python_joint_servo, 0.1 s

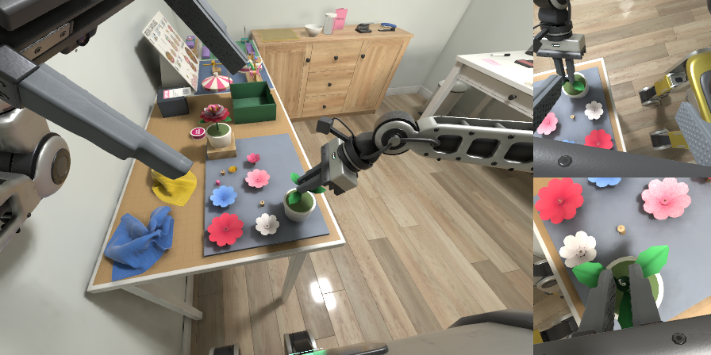R joints 75 66 -91 121 -89 44 -23, 397 -141 127, 19 59 -79, 95 -31 0, 15. L joints 75 10 -23 121 -73 112 -7, 268 12 419, -13 -63 -76, -91 38 -17, 110. Torso joints 447. Base. Camera 117 -12 496, 65 -10 -76, -15 -99 0
right.servo_j([1.312, 1.158, -1.596, 2.113, -1.546, 0.772, -0.407])
right.gripper.move(0.015)
left.servo_j([1.309, 0.181, -0.408, 2.107, -1.278, 1.951, -0.116])
left.gripper.move(0.110)
torso.move(0.447)
base.move(0.000, 0.000, 0.000)

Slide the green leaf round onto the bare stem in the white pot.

right.servo_j([1.307, 1.157, -1.598, 2.110, -1.549, 0.768, -0.408])
right.gripper.move(0.023)
